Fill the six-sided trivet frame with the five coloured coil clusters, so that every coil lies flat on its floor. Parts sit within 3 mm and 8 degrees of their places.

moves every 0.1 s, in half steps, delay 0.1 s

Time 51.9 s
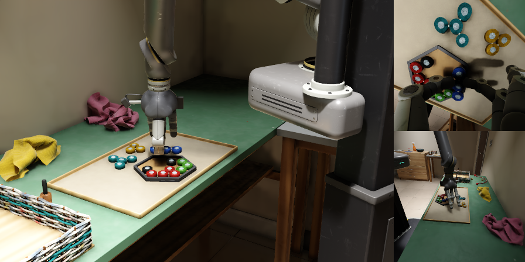C521 R474635577500600503502497600016t500478658i530608669m500518660r470609669e491485520

R500506500500500500500
hold
hold
hold
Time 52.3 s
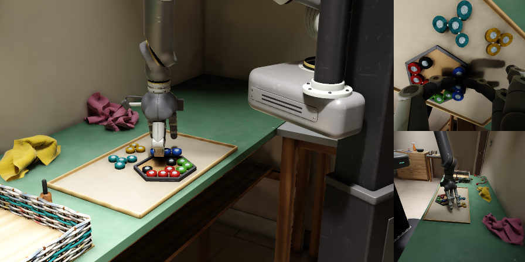C521 R474636577500600503503497600016t500478658i530608669m500518660r470609669e490487520

hold
R502508500
R502516500500502500500
R500518500
R500518498
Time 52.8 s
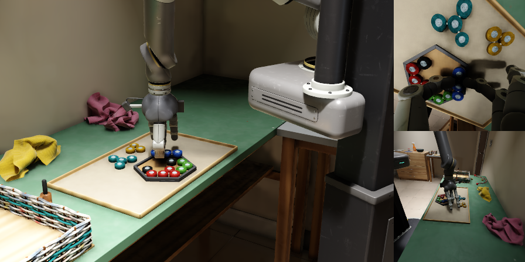C521 R474638577500600503503497600016t500478658i530608669m500518660r470609669e489488521

R500514500
R500508502
hold
hold
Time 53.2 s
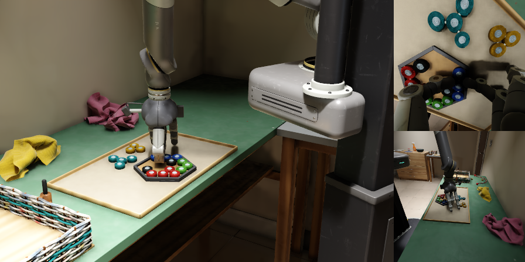C521 R474641577500600503504497600016t500478658i530608669m500518660r470609669e488490522

hold
Rt500501499m500498499
Rt500501500m500499500
Rt500498500m500502500
Rt500497500m500503500
Ri500501499m500503500r500501499
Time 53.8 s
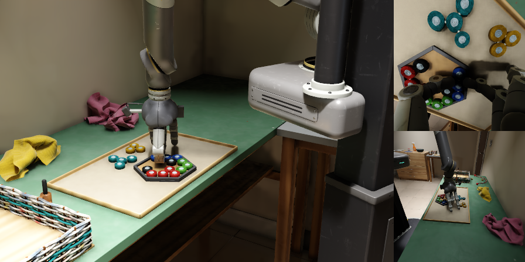C521 R474641577500600503504497600016t500478658i530608669m500518660r470609669e488490522

Rt500499500i500508494r500508495
R500496500i500512491r500511492
R500488500t500501500i500511492r500511492
R492478508500496500500t500493500i500508494m500508500r500508493
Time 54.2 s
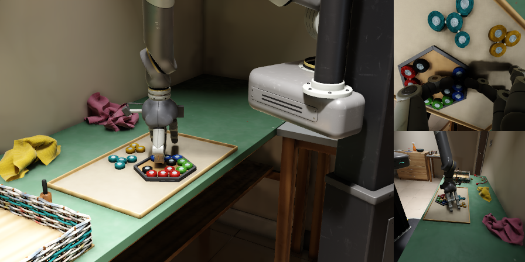C521 R474641577500600503503497600021t500476658i530615664m500521660r470615664e488490522

R478472524500490500500t500487501i500505496m500514500r500505496
R460472544500484500500i500503497r500503497
R444476562500480500500i500502498
R438484570500476498500t500496500r500501499e484530532
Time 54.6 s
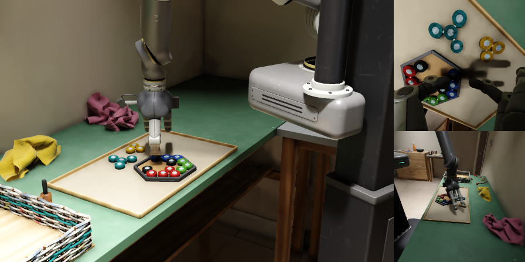C521 R469635582499600503496497600042t500467659i530623658m500532661r470623658e489488523

R440496564500476500500e482538534
R450506550500482500500
R464510538500488500500
R478510524500492502500
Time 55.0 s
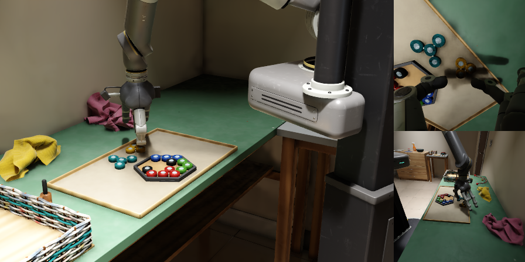C521 R456634596500600502480498598048t500463659i530624657m500535661r470625657e486496530

R490510512
R496510504502498502500
R500510500
R500508500
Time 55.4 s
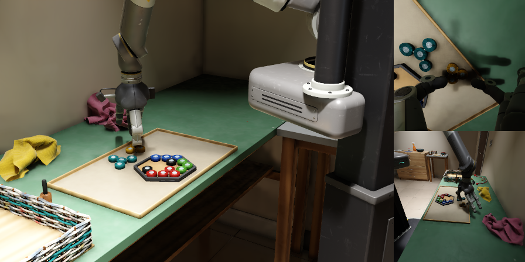C521 R453636599500600503475497597048t500463659i530624657m500535661r470625657e485499533

hold
hold
hold
R502510498
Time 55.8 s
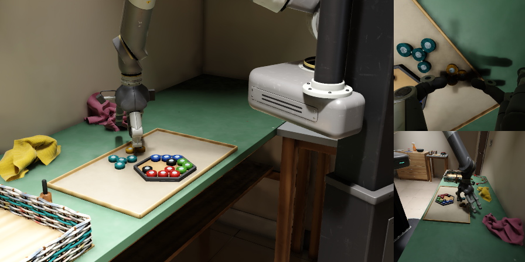C521 R453637599499600503475497597048t500463659i530624657m500535661r470625657e484499534

R502520498500498500500
R500520500
R500516500
R500512498
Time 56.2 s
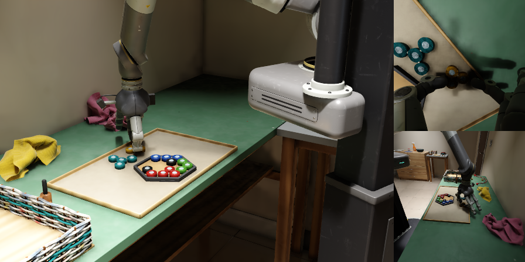C521 R453641599499600503475497597048t500463659i530624657m500535661r470625657e484501534

R500508498
hold
hold
Rt500504499m500496499
Rt500505499m500495499
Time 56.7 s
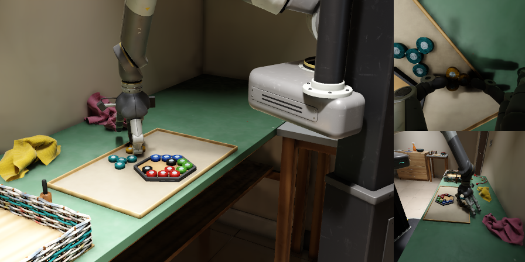C521 R453643599499600503475497597048t500463659i530624657m500534661r470625657e483502535

Rm500495500
Rt500499500m500499499
Rt500500499i500497503m500496499r500496504
Ri500495505r500494505
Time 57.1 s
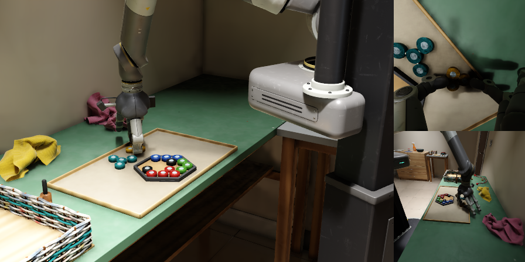C521 R453642599499600503475497597044t500465658i530624657m500532660r470624657e483502535

Ri500493506r500493506
R500498500t500502499i500492506r500492506
R500496500i500495504r500492506
R500486500i500494504r500492505
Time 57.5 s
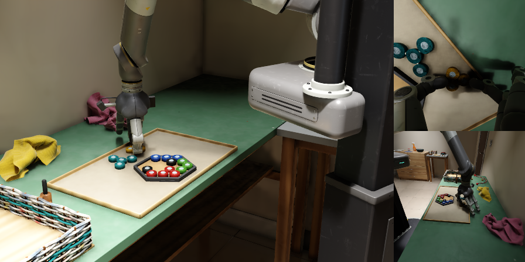C521 R453642599499600503475497597044t500464658i530616664m500531660r470616664e483502535

R500478500i500495504r500494504
R500472500
R500472500
R500482500i500501499r500499501
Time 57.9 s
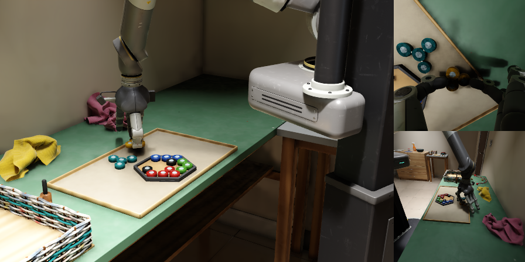C521 R453637599499600503475497597044t500464658i530611668m500531660r470609669e484499534

hold
R500500502
Ri500499501
R502496500500498500500
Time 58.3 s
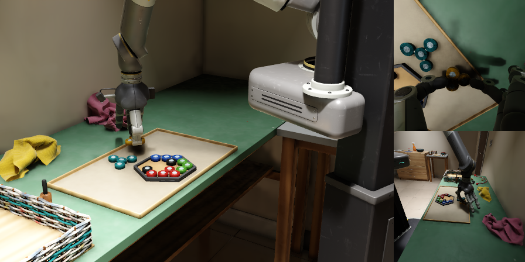C521 R453636599499600503475497597044t500464658i530612667m500531660r470608669e485498533

R504488490500482500500
R508480476500464500500i500501499
R516484462498442500500
R518494450498426500500e524458504
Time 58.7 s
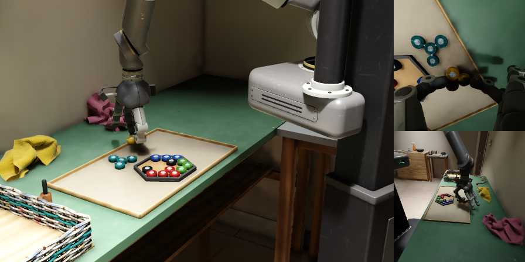C521 R454633595499600503456497590044t500464658i530611668m500531660r470608669e487494533

R518500448500420500500i500499500
R518500446500420498500
R520498448500420498500i500497502
R518500448500420500500
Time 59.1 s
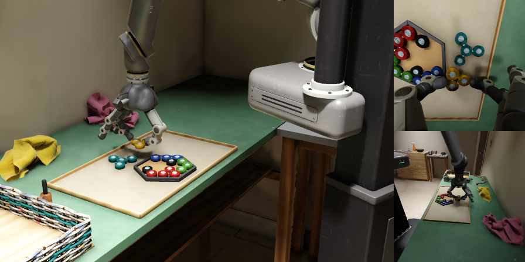C521 R458633583498600502412497547044t500464658i530610668m500531660r470608669e493484535

R518500448498420500500
R518500448498420498500
R518500452500426498500
R516500458500436500500e514484506
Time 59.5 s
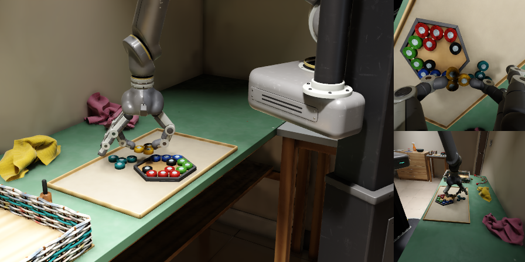C521 R462633572498600500401498486044t500464658i530609669m500531660r470608669e498478539

R512504468498454500500e506492506
R508508480498470500500
R502512490500482500500
R502512496500492500500
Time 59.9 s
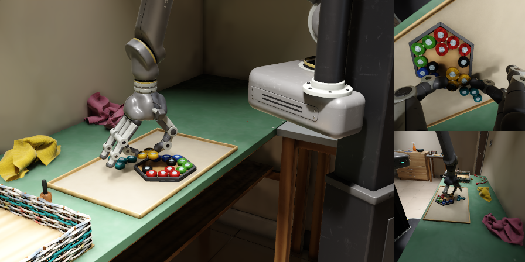C521 R465634566498600499411497454044t500464658i530609669m500531660r470608669e500476541

R500510496
R500508500
hold
R502502500500500500500
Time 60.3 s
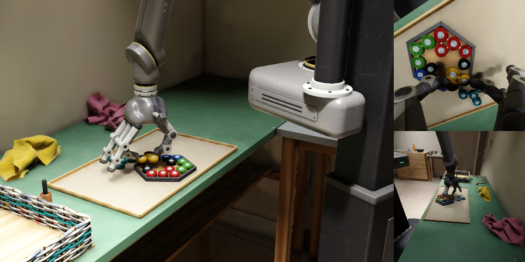C521 R465636565498600499412497452044t500464658i530609669m500531660r470608669e499477542

hold
hold
hold
R500506500
R500514500
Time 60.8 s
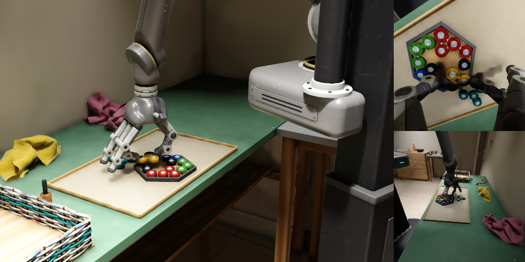C521 R465637565498600499412497452044t500464658i530609669m500531660r470608669e499477542

R500520500
R500518500
R500512500
R500508500
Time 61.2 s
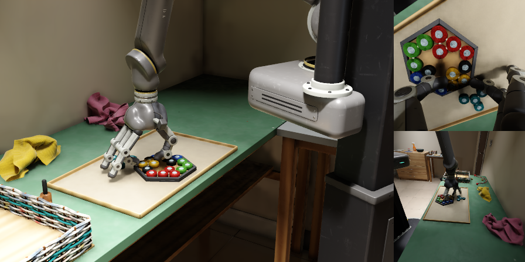C521 R465641565498600499412498452044t500464658i530609669m500531660r470608669e497480543

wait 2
Rt500501499i500499500m500498499
Rt500501500i500499500m500499500
R502498500t500499501i500501500m500501500
R502492500t500499502i500501500m500502500
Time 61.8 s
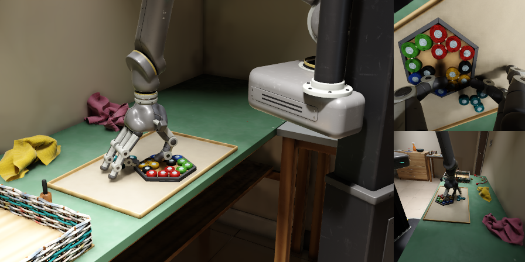C521 R465641565498600499412497452044t500464658i530607670m500531660r470608669e497481544

R498482502500498500500t500500501i500516488m500499500r500516488
R484474508500488500500t500502499i500511492m500496499r500512491
R468472516500478500500t500503498i500512490m500497500r500513490
R448474526500466500500t500511499m500495500
